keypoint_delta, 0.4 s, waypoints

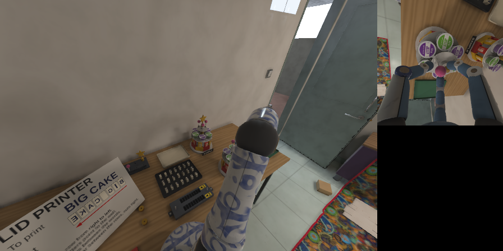R 319 518 558, -14 97 20, -25 -23 94, 32, tips 0 -24 147, 21 12 147, -20 12 147. Base. Camera 769, 0 55 84, 100 0 0

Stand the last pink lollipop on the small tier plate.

R495474500501501496499499504t500499500i500500500m500500500 B500500500
